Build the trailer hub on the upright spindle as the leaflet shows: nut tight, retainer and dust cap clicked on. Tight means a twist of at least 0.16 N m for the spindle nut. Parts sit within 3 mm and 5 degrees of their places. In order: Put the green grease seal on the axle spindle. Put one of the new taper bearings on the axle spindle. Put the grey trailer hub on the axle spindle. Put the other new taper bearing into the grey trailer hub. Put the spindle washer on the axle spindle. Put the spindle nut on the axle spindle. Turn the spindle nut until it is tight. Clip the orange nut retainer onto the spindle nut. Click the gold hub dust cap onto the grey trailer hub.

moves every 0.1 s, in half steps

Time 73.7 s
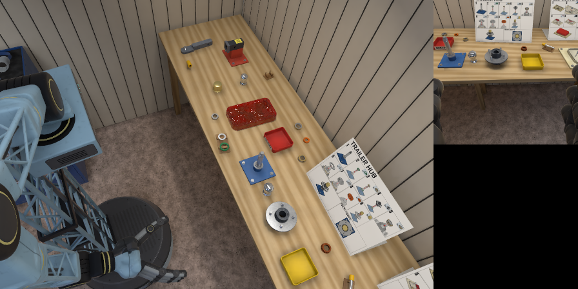C557 R471747313587539531532504405152t500408676i530590678m500590678r470590678e416605285

hold
R500502500
R500510500e500512500
R500522500e500522500
R500534503e500534500
R501542501e501544499
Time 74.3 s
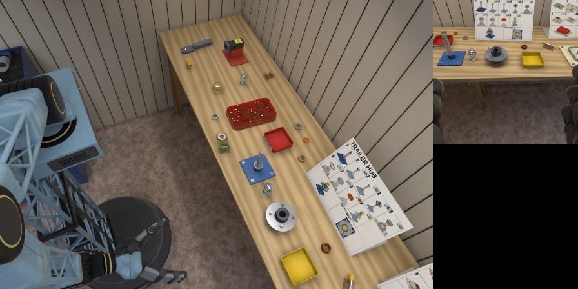C557 R471751313587539531532504405152t500408676i530590678m500590678r470590678e416610284

R500552500e501552496
R500550500e501552496
R500544500e500546497
R500538500e500538500
R499536501e500536503
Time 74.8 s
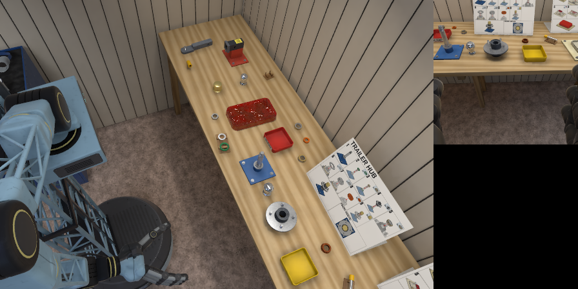C557 R471764313587539531532504405152t500408676i530590678m500590678r470590678e416622284

R500538500e500538503
R500542500e500542500
R500542500e500542500
R500542500e500542500
R500542500e500542500
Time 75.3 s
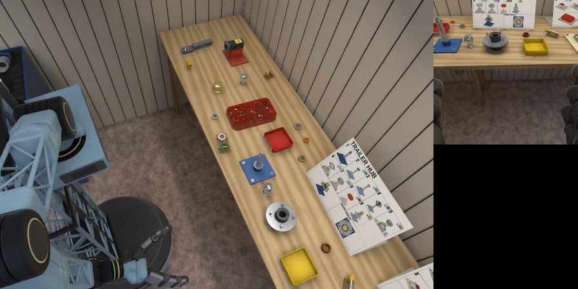C557 R471775313587539531532504405152t500408676i530590678m500590678r470590678e416633284

R499540501e500540500
R500540500e500540500
R500540500e500540500
R500540500e500540500
R500538500e499538501
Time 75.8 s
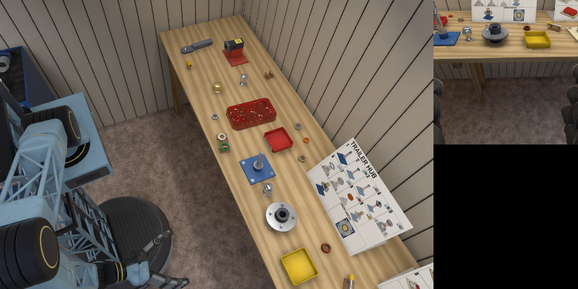C557 R471785313587539531532504405152t500408676i530590678m500590678r470590678e416644284

R500540500e499540501
R499542501e500542500
R499540501e500542500
R500534500e499534504
R500522500e499522507
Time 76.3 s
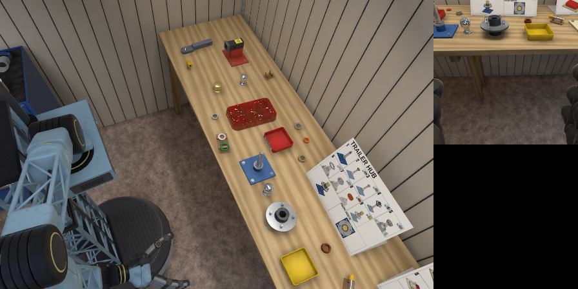C557 R471796313587539531532504405152t500408676i530590678m500590678r470590678e416654284

R500510500e499510504
hold
hold
Ri500502499r500502499
Ri500509496r500509496
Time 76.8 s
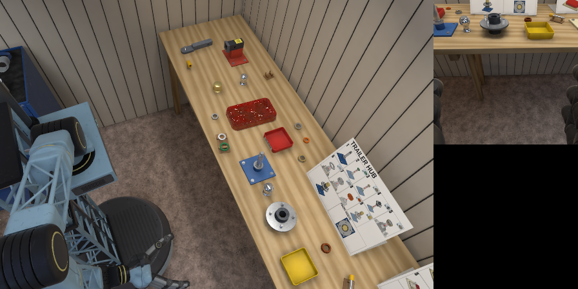C557 R471797313587539531532504405152t500408676i530591678m500590678r470591678e416655285

Ri500517491r500517491
Ri500523488r500523488
Ri500520488r500520488
Ri500516489r500516489
Ri500507494r500511491
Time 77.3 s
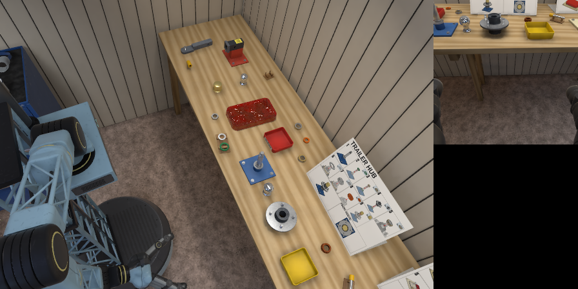C557 R471797313587539531532504405152t500407676i530617664m500590678r470617664e416655285

Ri500506495r500510491
Ri500505496r500505496
R501492499499500499500t500503500i500507494m500498500r500503497
R506474490494500497500t500506500m500494500
R513450479489498498500t500509500m500491500
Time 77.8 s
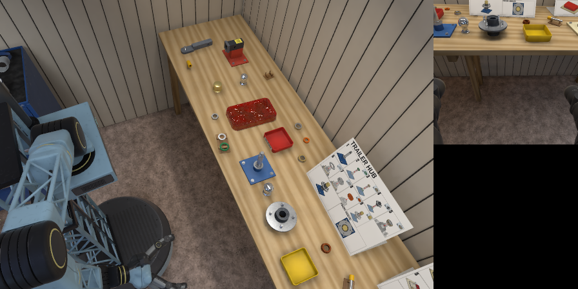C557 R472793311587539530532501405151t500412676i530624658m500586679r470624658e415653286

R523424475483496495500t500510500m500490500
R531406480481494494500t500510499m500490499
R539400495483490492500t500509499m500489499
R539406519489486498500t500507500m500489500
R531426549500480508500t500506500m500489500
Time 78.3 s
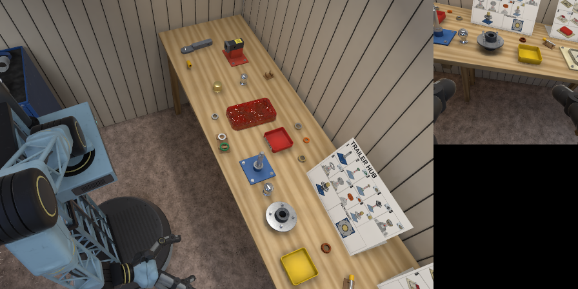C557 R480770311585541532540488409121t500425676i530624657m500569678r470624657e415630302

R518448570511478518500t500506500m500489500
R506472575516480525500t500507500m500489500
R494488570517482529500t500508500m500489500
R485498565517484532500t500508500m500489500
R481504561515484535500t500509500m500488500
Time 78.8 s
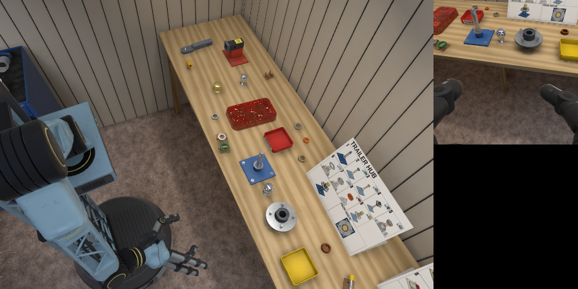C557 R479765330567553551554512417095t500434676i530624657m500553678r470624657e420617319

R478508555512486535500t500509500m500488500
R473512551511488536500t500509499m500489500
R469512544506490538500t500509500m500495500
R468514539504492538500t500509500m500496500
R467516534502494540500t500509500
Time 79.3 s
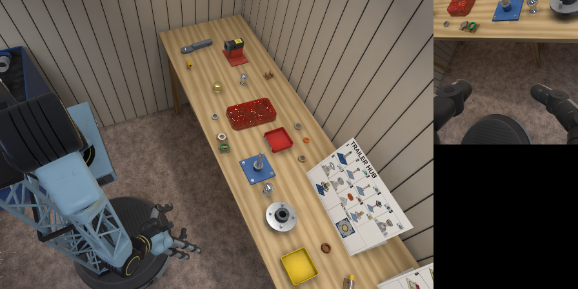C557 R471768342543567560553535423072t500446676i530624657m500542678r470624657e426612330

R466518529498494541500t500510500
R464518522494496540500t500501500m500498500
R467518519492498539500t500507499i500498502m500487498r500497503
R468518512489498539500t500502500i500500499m500499500r500501500
R471518506485498538500t500505500m500502500
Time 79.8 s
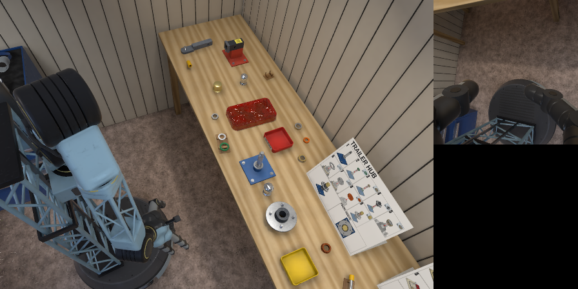C557 R462773347516581556539547421058t500454676i530622659m500535677r470624657e432610342

R472516502481500537500t500504500i500502498r500501499
R474516496478502534500i500505496
R481516491475504531500i500505496r500501499
R488516487472504529500r500502498
R496514483469504526500
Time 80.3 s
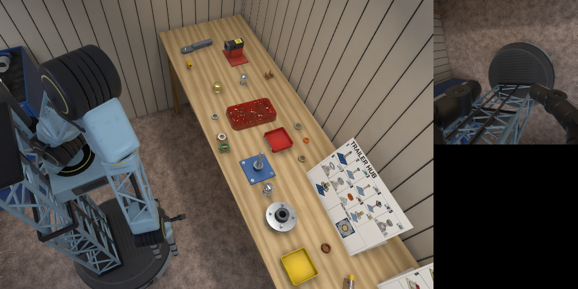C557 R456777344494592538523539411060t500457676i530624657m500540678r470623659e439608356

R506512484466506520500
R516512485463506515500e519498565
R529510488461506511500e512496556
R545508495461506505500e512496556
R564508509463504496500e513498560
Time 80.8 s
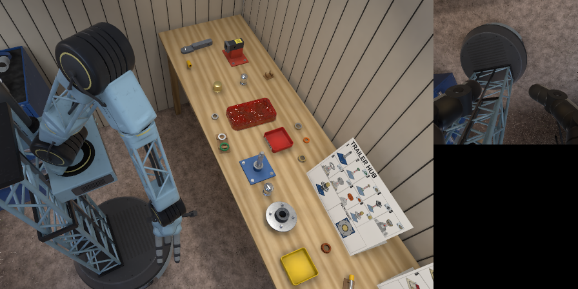C557 R463780341486599508514510402060t500457676i530624658m500540678r470623659e444607372

R580510534467498489500e514500563
R585512557472492486500e515504567
R582516576482488484500e518508564
R576518586491484484500
R572518588498480482500
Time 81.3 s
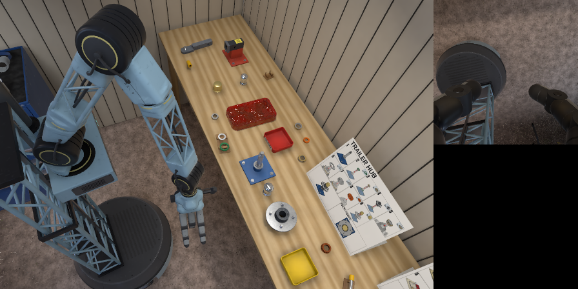C557 R484783357499600491523491403060t500457676i530624658m500540678r470623659e448608388

R570518587503478479500
R570518587504478477500
R569518588507480477500
R567516590510480474500
R566512588511480472500
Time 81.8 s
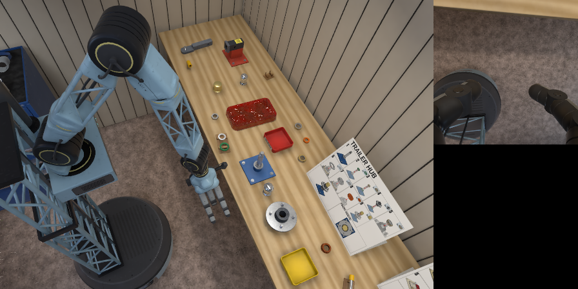C557 R503788380520598496539489409060t500457676i530624658m500540678r470623659e452611389

R566508588513482471500
R563506591513482471500
R561504594514484469500
R558500594515484468500e533530451
R554500596517484469500
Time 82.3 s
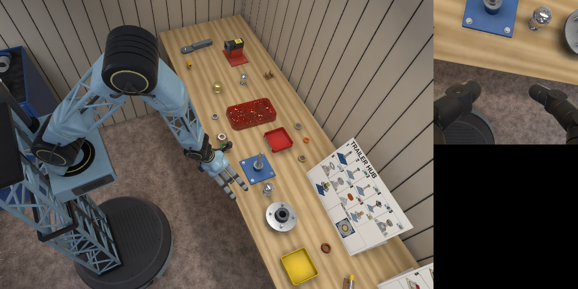C557 R520788404544589511549486414060t500457676i530624658m500540678r470623659e458616380

R550498601518484471500
R546496602519484469500
R538494601519484469500
R533496604521484470500
R526500606522484469500
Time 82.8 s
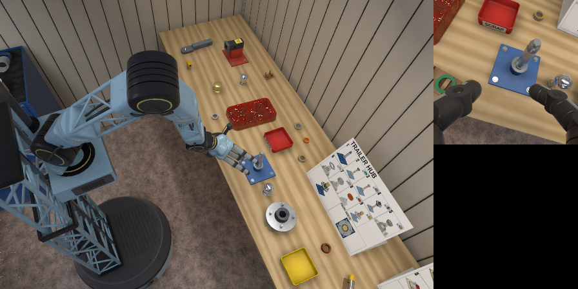C557 R531786432562572531558485420060t500457676i530624658m500540678r470623659e469627374

R517504607524484470500
R505516606524484473500
R489538600521486479500
R474562584518488486500
R462582557511490497500
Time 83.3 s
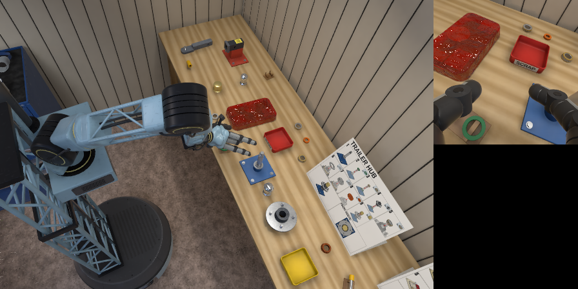C557 R529795457568554549565487425060t500457676i530624658m500540678r470623659e486650375

R455596532506492505500
R452600511501494511500
R456592501498496511500
R466572496496498510500
R476550494496500507500
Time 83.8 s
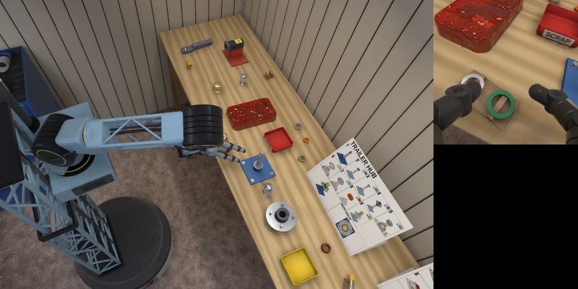C557 R519817460561560552568492427060t500457676i530624658m500540678r470623659e497672376

R487524496
hold
hold
hold
R504516501
